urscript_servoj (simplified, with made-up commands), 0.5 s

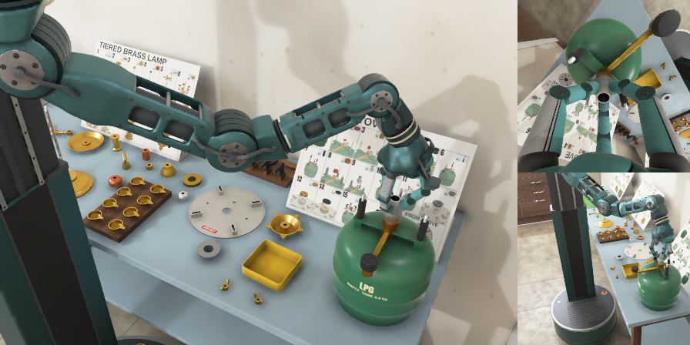R joints -38 53 61 -13 -76 -159, 578 357 277, -1 2 -100, -96 -27 1, 19, tips 0 -18 152, 15 9 152, -15 9 153. Torso joints 743. Base. Camera 717 -435 928, -39 69 -61, 87 49 0
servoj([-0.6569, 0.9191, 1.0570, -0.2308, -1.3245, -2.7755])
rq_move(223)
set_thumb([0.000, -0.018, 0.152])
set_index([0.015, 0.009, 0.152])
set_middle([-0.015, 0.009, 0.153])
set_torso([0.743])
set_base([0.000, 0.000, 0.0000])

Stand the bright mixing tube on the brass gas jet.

servoj([-0.6553, 0.9183, 1.0548, -0.2293, -1.3221, -2.7758])
rq_move(213)
set_thumb([0.000, -0.020, 0.152])
set_index([0.017, 0.010, 0.152])
set_middle([-0.018, 0.010, 0.153])
set_base([0.000, 0.000, -0.0001])
